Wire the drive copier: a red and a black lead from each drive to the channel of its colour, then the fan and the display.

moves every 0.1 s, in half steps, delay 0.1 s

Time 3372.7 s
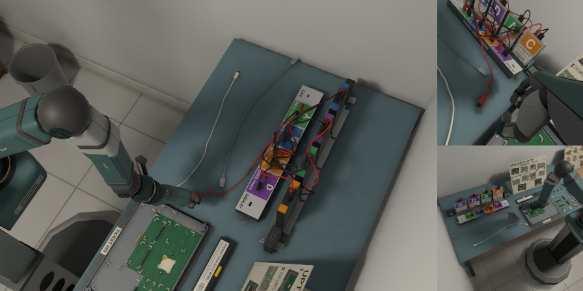C563 R448841374502599510598500483012t517528606i517567607m506544574e410701370

R494504499493490510500t500501500i500499500
R490510497488482521500t500503499i500497499m501500498
R488510497486478525500t500501500i500499500m501500500
R486506495486476525500t500503499i500497499m500500499
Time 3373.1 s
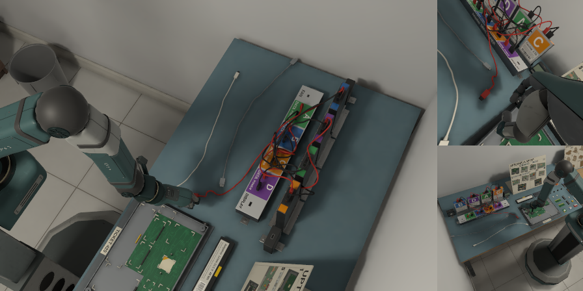C563 R446842373489599503599511493010t517529606i518565607m506544573e410700370

R486502495488476524500t501499501i500500501m500500502
R484500495490476523500
R484498495491474524500
R486496491491474524500t500499500
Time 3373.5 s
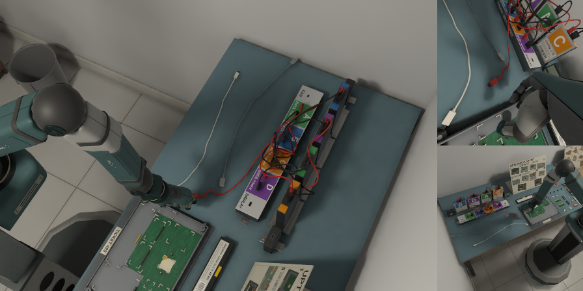C563 R442843372473596491596528510010t518529607i518565608m506543574e409698370

R488494484491474524500
R490492477494474525500
R494492469494474525500
R497494460495474524500
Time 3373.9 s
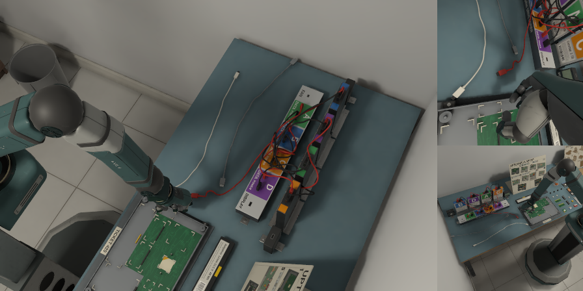C563 R439841366459589479585545525011t518528607i518565608m506543574e408698368

R499494448498474524500
R500494440498472524500
R500494430501472524500
R501492422504472522500
